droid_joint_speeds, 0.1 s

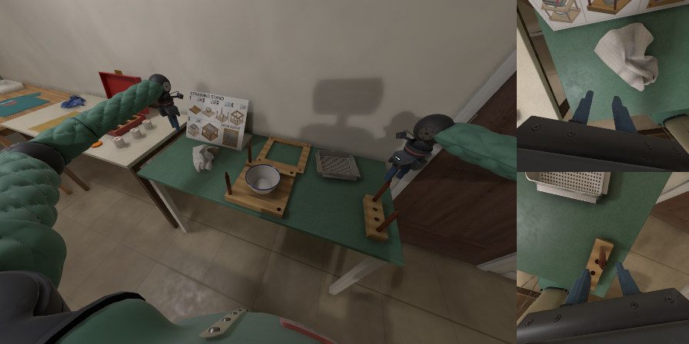R joints 73 72 -77 115 84 -89 19, 667 -437 197, 0 0 -100, 39 -92 0, 45. L joints 69 56 -62 76 76 -96 -19, 880 565 202, 0 0 -100, -58 -81 0, 35. Torso joints 681. Base. Camera 143 12 682, 69 10 -71, 15 -99 0

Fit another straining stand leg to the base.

[-0.19, -0.03, -0.06, -0.06, -0.15, 0.19, -0.01, 0.59, 0.00, 0.00, 0.00, 0.00, 0.00, 0.00, 0.00, 0.68, 0.001, 0.000, 0.000, 0.00]
